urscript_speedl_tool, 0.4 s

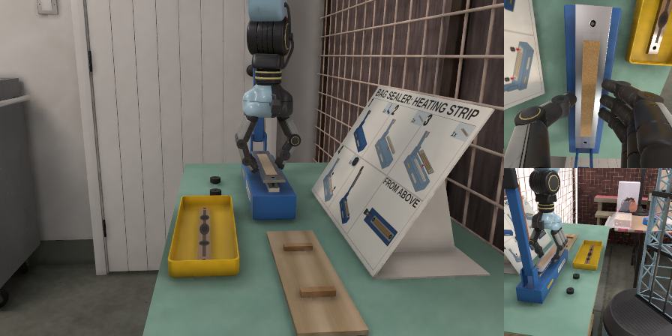R 38 240 943, 0 100 0, -100 0 -10, 40, tips 0 -32 175, 30 31 178, 0 31 177, -30 31 178. Camera 1094, 0 27 96, 100 -2 0

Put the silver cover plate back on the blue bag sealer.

speedl(in_tool([0.000, 0.000, 0.008, 0.00, 0.00, 0.00]), a=5)
rq_move(213)
set_thumb([0.000, 0.000, 0.000])
set_index([0.000, 0.000, 0.000])
set_middle([0.000, 0.000, 0.000])
set_ring([0.000, 0.000, 0.000])
